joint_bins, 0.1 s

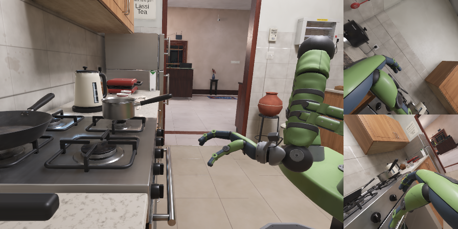R joints -66 60 -14 106 94 -86 32, 578 108 879, 95 0 -32, 11 -94 32, 86, tips 15 -10 143, 23 91 144, 6 91 143. L joints 53 1 0 137 103 91 -80, 447 393 1060, 51 -85 13, -78 -52 -34, 118, tips 15 27 141, 23 -110 144, 6 -110 144. Torso joints 302. Camera 723 729 1147, -4 -97 -23, -100 4 3

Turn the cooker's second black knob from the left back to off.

done
